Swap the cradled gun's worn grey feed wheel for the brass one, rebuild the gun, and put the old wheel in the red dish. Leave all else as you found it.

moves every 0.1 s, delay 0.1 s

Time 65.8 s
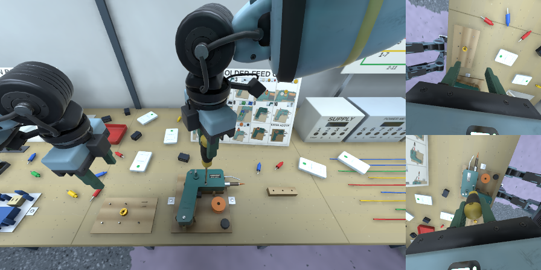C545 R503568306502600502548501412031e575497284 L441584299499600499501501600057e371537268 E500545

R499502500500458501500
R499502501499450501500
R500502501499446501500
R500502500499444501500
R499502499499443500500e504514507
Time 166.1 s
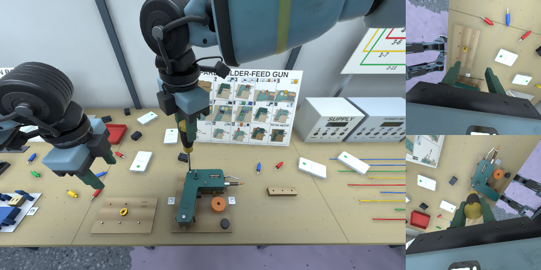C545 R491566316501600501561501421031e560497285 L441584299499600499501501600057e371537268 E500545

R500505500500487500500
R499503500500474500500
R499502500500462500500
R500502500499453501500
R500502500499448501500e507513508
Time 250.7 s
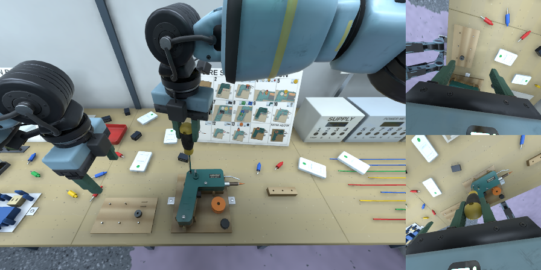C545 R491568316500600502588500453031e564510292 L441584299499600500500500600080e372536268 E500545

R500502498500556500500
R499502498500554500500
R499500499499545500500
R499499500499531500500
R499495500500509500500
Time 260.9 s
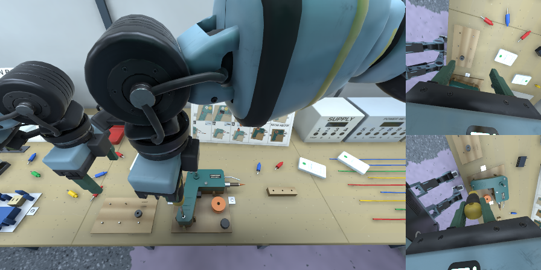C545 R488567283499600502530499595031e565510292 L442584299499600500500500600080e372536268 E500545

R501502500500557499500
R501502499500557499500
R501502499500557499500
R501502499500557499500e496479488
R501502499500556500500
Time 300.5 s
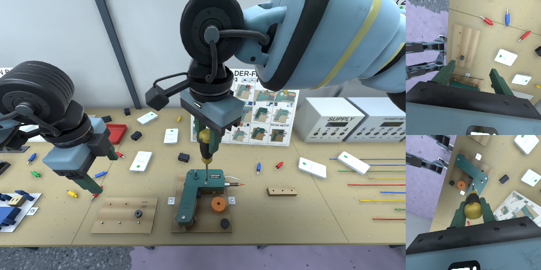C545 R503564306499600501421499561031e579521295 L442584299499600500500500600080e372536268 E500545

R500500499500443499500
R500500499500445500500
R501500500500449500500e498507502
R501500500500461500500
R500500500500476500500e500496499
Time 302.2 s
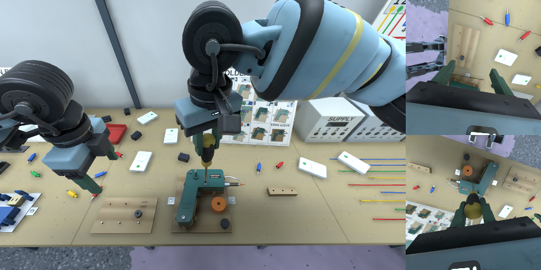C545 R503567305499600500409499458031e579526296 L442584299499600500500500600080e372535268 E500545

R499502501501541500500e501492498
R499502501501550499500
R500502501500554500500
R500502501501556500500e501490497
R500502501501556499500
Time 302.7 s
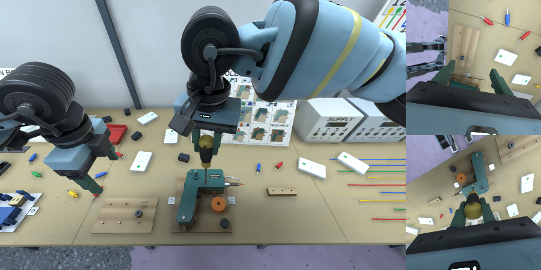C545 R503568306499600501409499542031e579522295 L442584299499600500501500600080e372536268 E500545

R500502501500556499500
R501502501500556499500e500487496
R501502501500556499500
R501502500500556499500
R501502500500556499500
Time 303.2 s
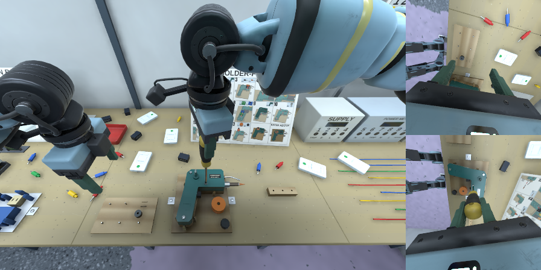C545 R503567306499600501493499600031e579516293 L442584299499600500500500600080e372536268 E500545

R501502500500556499500e498486495
R501502500500556499500
R501502500500556499500
R501502500500556499500e497486494
R501502500499556499500
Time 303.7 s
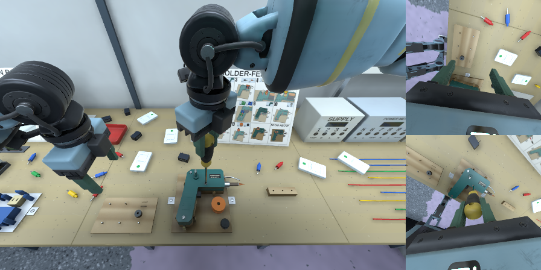C545 R503567306500600502584499554031e578509290 L442584299499600500500500600080e372536268 E500545

R501502499500556500500
R501502499500556500500e496483492
R500502499499554500500
R500502499499552500500
R500500499500540500500
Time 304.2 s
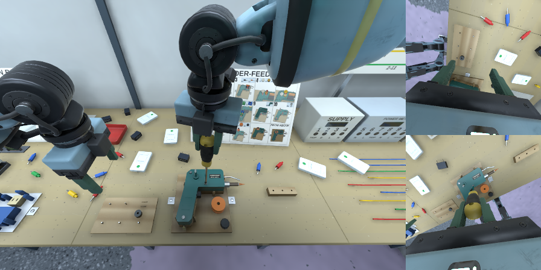C545 R503568306500600501589500454031e576501286 L441584299499600500500500600080e372536268 E500545

R499498499500525500500
R499494499500503500500
R500491500500482500500
R500492500500464500500
R500494501500452500500
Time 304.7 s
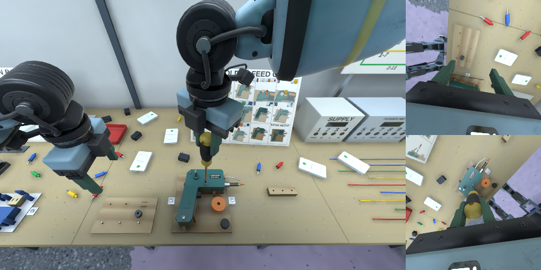C545 R503565306500600501583500445031e577500286 L442584299499600500500500600080e372536268 E500545

R500496501499447500500e503511506
R500498500500445500500
R499500500500444500500
R499500500500444500500
R500500500500444500500
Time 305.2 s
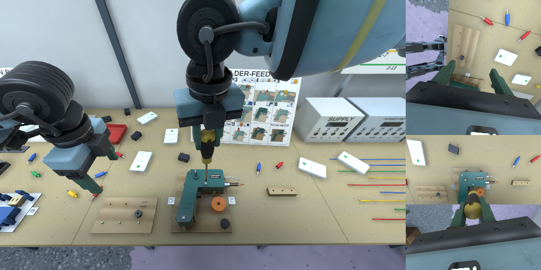C545 R503564306500600501590499543031e578508290 L442584299499600500500500600080e372536268 E500545

R500500500500444500500e501512505
R500500500500444500500
R499500499500444500500
R500500499500444500500
R500500500500445500500e499510504
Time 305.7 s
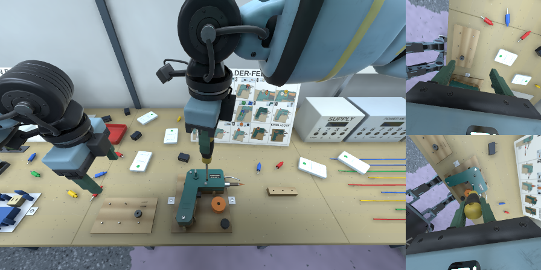C545 R503563306500600502505498600031e579516293 L442584299499600500500500600080e372535268 E500545

R500500500500445500500
R500500499500444500500
R500500499500444500500e499509503
R500500500500444500500
R500500500500444500500
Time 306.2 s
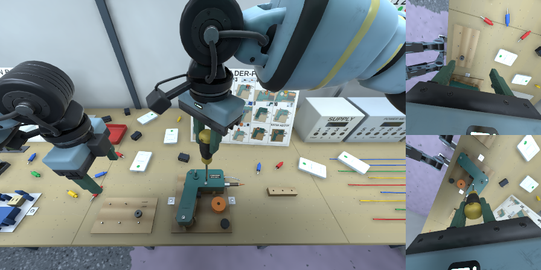C545 R503563306499600501415499553031e579521295 L442584299499600500500500600080e372535268 E500545

R500500500500444500500
R500500500500444500500
R501500500500445499500e498503501
R501500500500446499500e500492498
R500500499500451500500
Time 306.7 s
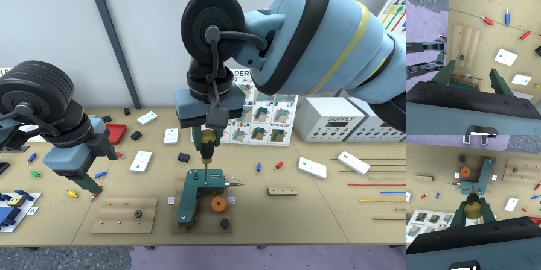C545 R503563306500600501412500452031e578524296 L442584299499600499500501600080e372535268 E500545

R500499500500463500500
R500500500500476500500
R500500500500488500500
hold
hold
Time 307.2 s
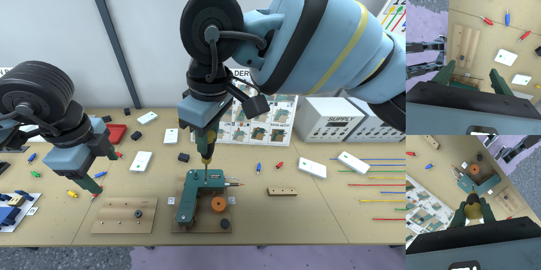C545 R503564306500600501447500415031e578526296 L442584299499600500500500600080e372536268 E500545

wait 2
R500501500
R500504500
R500507500
R500509500500501500500
R500508500500507500500e501501500
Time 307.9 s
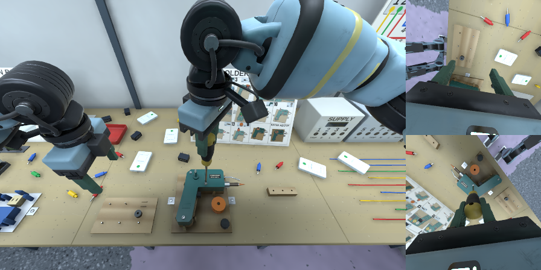C545 R503567306500600501446500416031e578528297 L442584299499600500500500600080e372535268 E500545

R500505500500516500500e502498499
R500503500501530500500e502496499
R500502501501543500500
R500502501500551500500e501492498
R500502501500555500500
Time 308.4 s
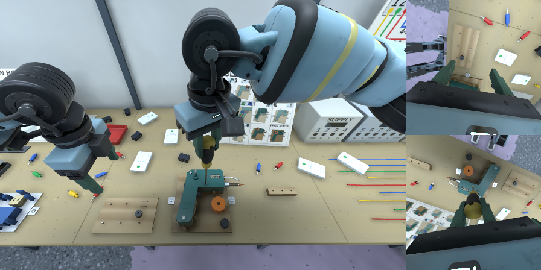C545 R503568306499600500406499465031e579526296 L441585299499600500500500600080e372536268 E500545

R500502500501556500500
R500502500501557499500e499489497
R499502501500557499500
R500502501500557499500e499487496
R500502501501557499500
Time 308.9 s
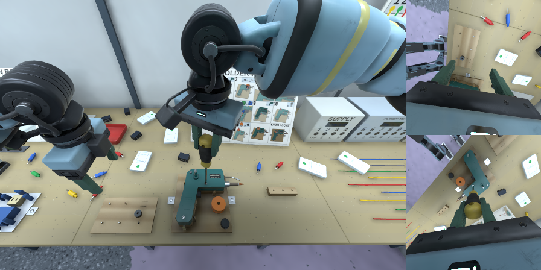C545 R503567306499600501425499566031e579519294 L442584299499600500500500600080e372535268 E500545

R501502501501556499500
R501502501500556499500
R501502501500557499500e497485495
R501502500500557499500
R501502500500557499500
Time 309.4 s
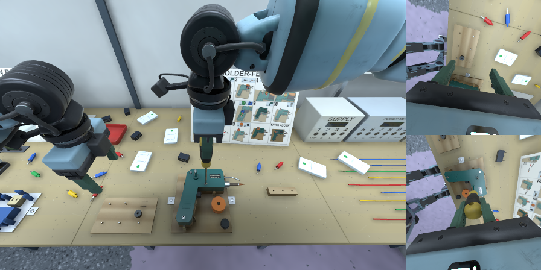C545 R503568306499600501523499597031e579512292 L442584299499600500500500600080e372536268 E500545

R501502500500556499500
R501502500500556499500e495485494
R501502500500557499500
R501502500499556499500
R501502500499556499500e495484492
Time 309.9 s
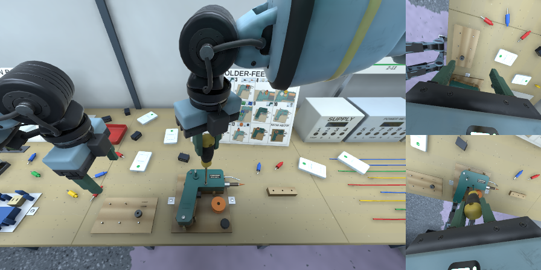C545 R503568306500600502593500536031e578506289 L442584299499600500500500600080e372536268 E500545

R501502499500557499500
R500502499500557499500
R500502499500556500500
R500502499500556500500
R500501499500554500500
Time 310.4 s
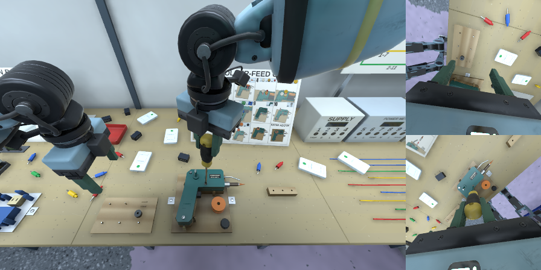C545 R503568306500600501569501427031e575496284 L442584299499600500500500600080e372535268 E500545

R499500499500544500500e496493496
R499499500500531500500
R499495500500510500500
R499491500500488501500
R500491500500468500500
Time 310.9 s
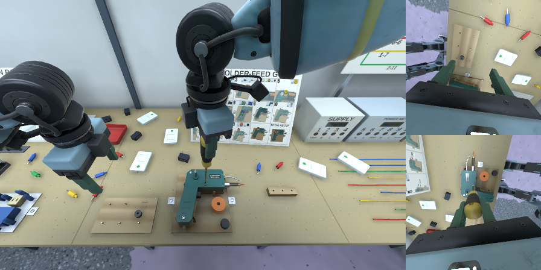C545 R503566305500600501537501407031e574494282 L442584299499600500500500600080e372536268 E500545

R501494500500454500500
R500496501500447500500
R500498501500444500500
R500499500500443500500
R500500500500444500500e502513507
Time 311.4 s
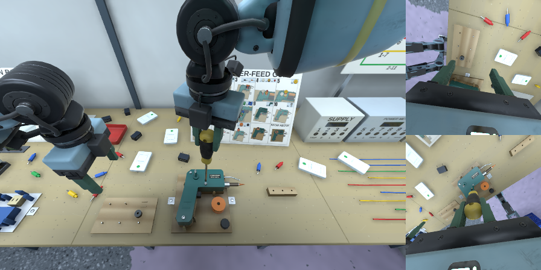C545 R503564306500600501598500480031e578503287 L442584299499600500500500600080e372536268 E500545

R499500500500444500500
R499500500500444500500
R500500500500444500500
R500500500500444500500
R500500500500446500500e500509504
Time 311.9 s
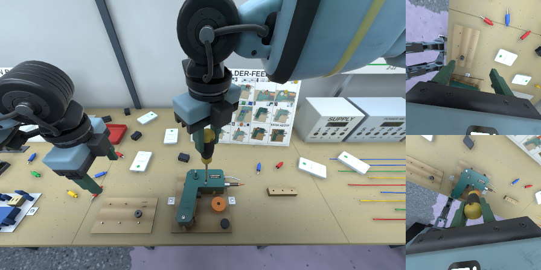C545 R503564306500600501564499577031e578511291 L442584299499600500500500600080e372535268 E500545

R500500500500448500500e499504502
R499500500500446500500
R500500499500445500500e500510504
R500501499500444500500
R500500500500444500500
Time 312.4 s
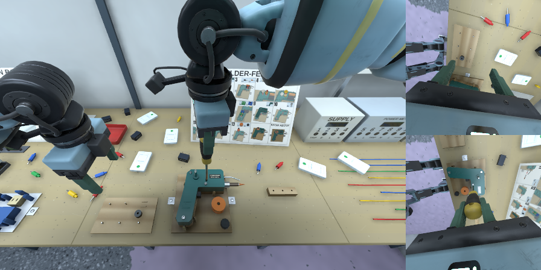C545 R503564306500600502466498594031e579516293 L442584299499600500500500600080e372536268 E500545

R500500499500444500500e499511504
R500500499500443500500
R500500500500443500500
R500500500500444500500e499510503
R500500500500445500500
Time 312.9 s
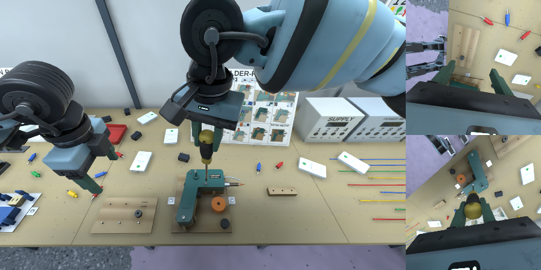C545 R503564306499600501401499515031e579522295 L442584299499600500500500600080e372536268 E500545

R501500499500448499500
R500500500500460499500
R500500500500474500500
R500499500500486500500
R501500500500495500500
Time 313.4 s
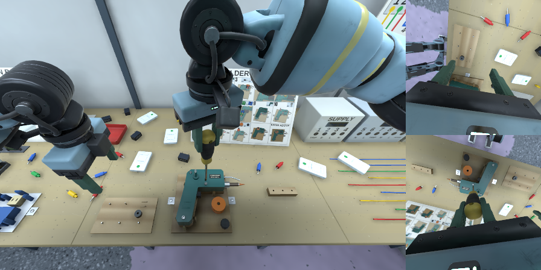C545 R503564306500600501412500452031e578526296 L442584299499600500500500600080e372535268 E500545

R500500500
hold
hold
R500502500
R500504500
R500507500
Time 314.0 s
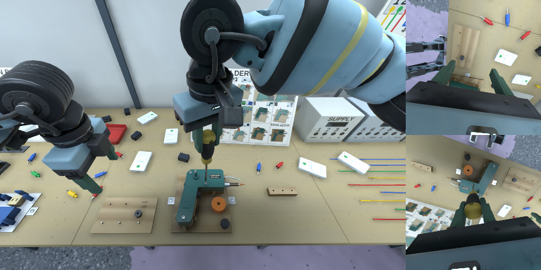C545 R503564306499600501413500451031e578526296 L442584299499600500500500600080e372535268 E500545

R500509500500501500500e501501500
R500508500500507500500
R500504500500515500500
R500503500500528500500
R500502500501541500500
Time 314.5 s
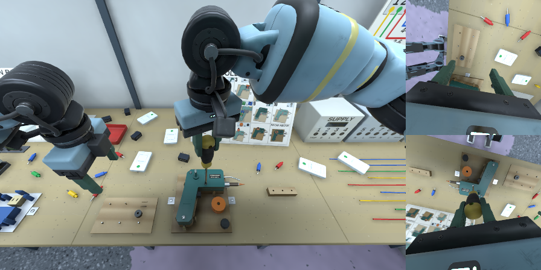C545 R503568306499600500406500467031e579527296 L442584299499600500500500600080e372536268 E500545

R499502500501550500500
R499502501500554500500e500488497
R499502501500556500500
R500502500500557500500
R500502500500556499500
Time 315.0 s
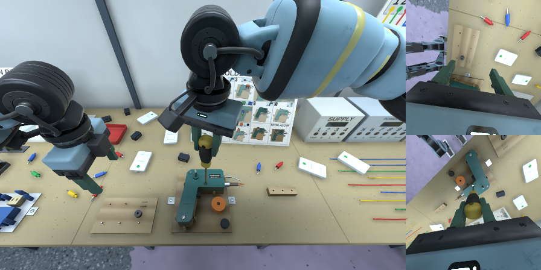C545 R503567306499600501420499560031e579521295 L442584299499600500500500600080e372535268 E500545

R500502501500556499500
R500502501500556499500e500487496
R501502500500557499500
R501502500500556499500
R501502500500556499500
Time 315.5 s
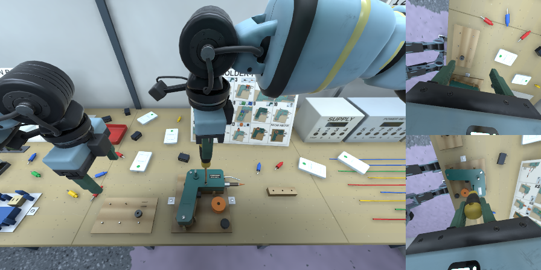C545 R503568306499600502514498599031e579515293 L442584299499600500500500600080e372536268 E500545

R501502500500556499500e498487495
R501502500500556500500
R501502500499557500500
R501502500499556500500e496485494
R500502499499556499500
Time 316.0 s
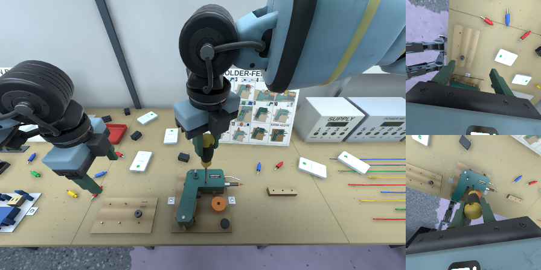C545 R503567306500600501594500535031e578508290 L442584299499600500500500600080e372535268 E500545

R500502499500556499500
R500502498500554500500
R500502499500551500500
R500500499499541500500
R500498499499526500500
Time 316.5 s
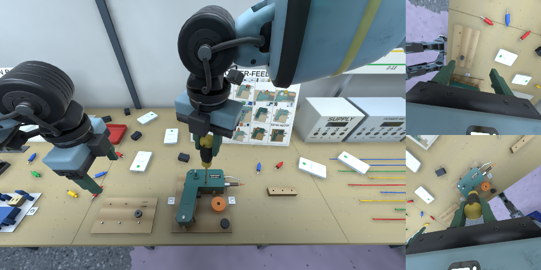C545 R503568306501600501580500440031e576501287 L441584299499600500500500600080e372536268 E500545

R500494499500503500500
R499491500500481500500
R499492500499463500500e502505503
R500494500500452500500
R500496501500447500500
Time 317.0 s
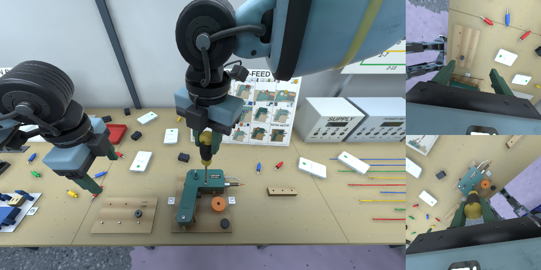C545 R503565306501600500593500462031e577503287 L442584299499600500500500600080e372536268 E500545

R500499500500445500500
R499500500500444500500
R499500500500444500500e501513506
R500500500500444500500
R500500500500444500500
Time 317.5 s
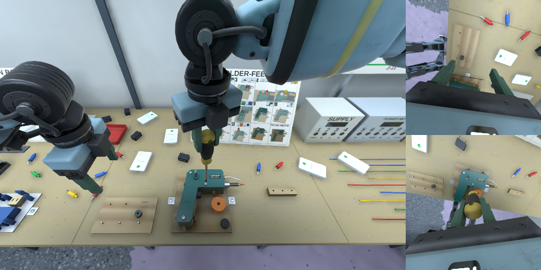C545 R503564306501600502578499562031e578511291 L442584299499600500500500600080e372536268 E500545

R500500500499445500500e500512505
R499500500499444500500
R499500499500444500500
R500500499500444500500
R500500500500444500500e500509503
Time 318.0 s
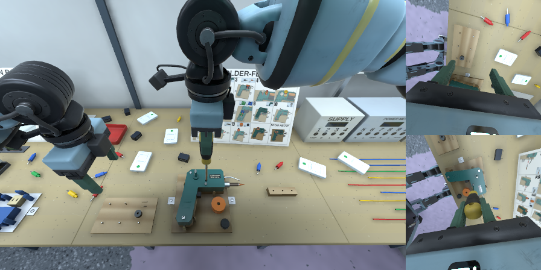C545 R503564306500600502484499599031e578518294 L442584299499600500500500600080e372536268 E500545

R500500500500444500500
R500500499500444500500
R500500499500444500500
R501500500500444500500e501508502
R501500500500444500500
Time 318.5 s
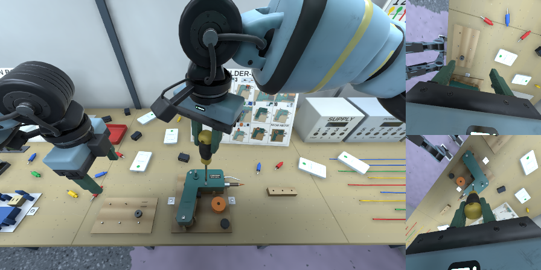C545 R503564305499600501406499533031e578524296 L442584299499600500500500600080e372536268 E500545

R500500500500444500500
R500500500500445499500e497507502
R501500500500447499500e500496499
R501499500500451500500
R501499500500463500500e501501500
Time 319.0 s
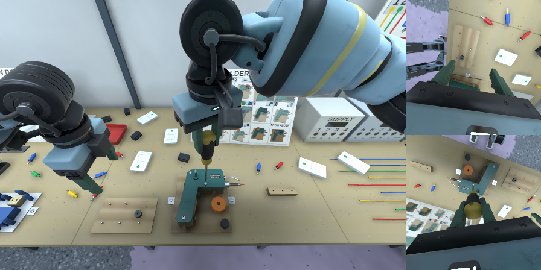C545 R503564306500600501424501435031e578526296 L442584299499600499500501600080e372535268 E500545

R500500500500477500500
R500500500500489500500
R500500500500496500500
hold
hold
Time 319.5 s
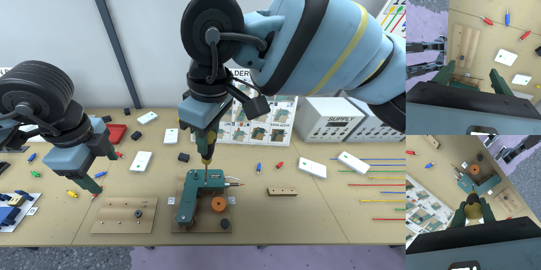C545 R503564306500600501447501415031e578526296 L442584299499600500500500600080e372535268 E500545

hold
R500502500
R500504500
R500507500
R500509500500501500500
R500508500500507500500
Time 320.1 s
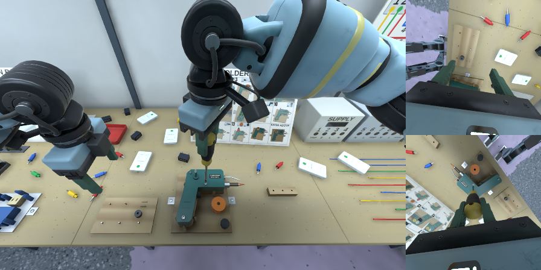C545 R503566306500600501447501415031e578528297 L442584299499600500500500600080e372535268 E500545

R500505500500516500500
R500503500500530500500e502496499
R499502500500543500500
R499502500500551500500
R499502500500554500500e502489497
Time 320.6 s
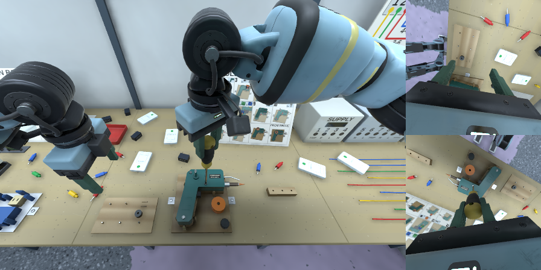C545 R503568306499600501411500455031e579526296 L441584299499600500500500600080e372536268 E500545

R500502500500556500500
R500502500500557500500
R499502500500557499500
R499502500500557499500
R500502500500556499500e500487496
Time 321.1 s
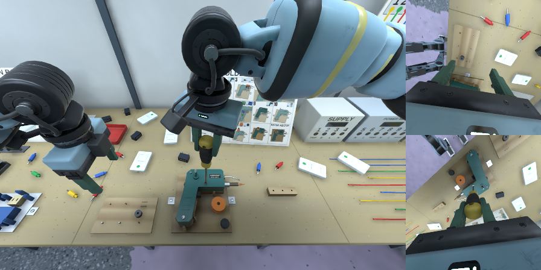C545 R503568306499600501418499557031e579520295 L442584299499600500500500600080e372536268 E500545

R501502501500557500500
R501502501500557500500
R500502501500556499500
R500502500500556499500e497485495
R501502500500557499500
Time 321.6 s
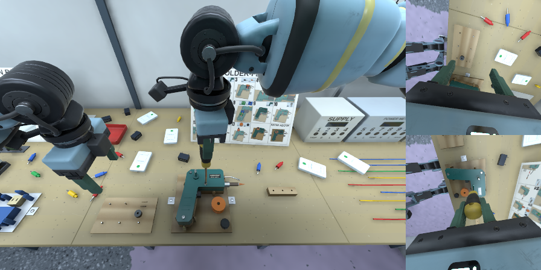C545 R503568306499600502511499599031e579513292 L442584299499600500500500600080e372535268 E500545

R501502500500557499500
R501502500499557499500
R501502500499557500500e497486494
R501502499499557500500
R501502499500556499500
